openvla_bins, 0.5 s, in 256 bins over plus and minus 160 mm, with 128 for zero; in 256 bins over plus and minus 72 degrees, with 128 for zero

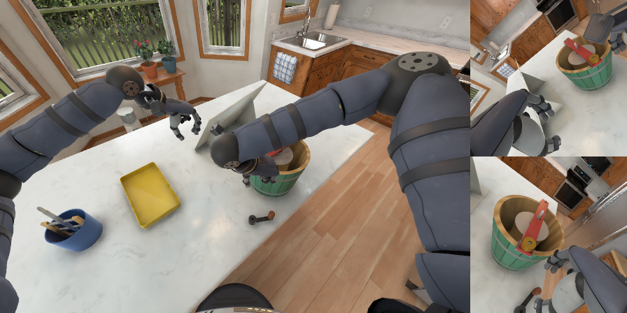R 69 71 540, 0 66 75, 88 -36 32, 52, tips 15 13 125, 24 79 125, 6 80 125, -10 40 66, -22 40 59. L -153 -76 565, 0 67 74, -74 50 -45, 34, tips 15 -23 124, 23 -71 126, 6 -71 126, -10 -40 67, -22 -39 60. Base. Head -2 48. Camera 662, 0 -67 -74

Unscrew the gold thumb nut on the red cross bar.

134 71 149 127 147 148 119 128 129 128 128 128 128 128 128 128 128 128 129 129 128 128 128 128 128 128 128 128 91 128 128 128 128 128 128 128 128 128 128 128 128 128 128 128 128 128 128 128 128
